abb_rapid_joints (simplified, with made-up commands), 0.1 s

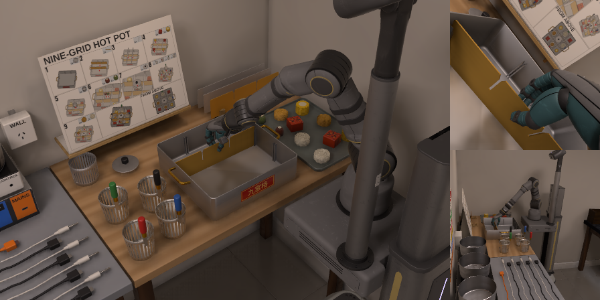R joints -57 22 -33 119 -44 4 65, 491 186 71, 8 0 -100, 99 14 8, 15, tips 12 26 105, 19 53 105, 6 53 105. Torso joints 519. Base. Camera -623 900 1109, 65 -44 -62, -58 -81 -3
MoveAbsJ [-56.5,21.9,-32.8,119.0,-44.5,4.2,64.9], v10, fine, tool0;
g_MoveTo 14.6;
Set_thumb [12.2,25.9,104.7];
Set_index [19.5,52.9,105.0];
Set_middle [5.6,53.3,105.4];
Set_torso [518.8];
Set_base [0.0,0.0,0.0];

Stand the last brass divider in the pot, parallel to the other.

MoveAbsJ [-50.4,17.8,-26.5,118.4,-43.1,8.0,60.5], v300, fine, tool0;
g_MoveTo 14.4;
Set_thumb [12.3,25.8,104.5];
Set_index [19.5,53.1,105.0];
Set_middle [5.5,53.5,104.8];
Set_base [0.1,0.0,0.0];
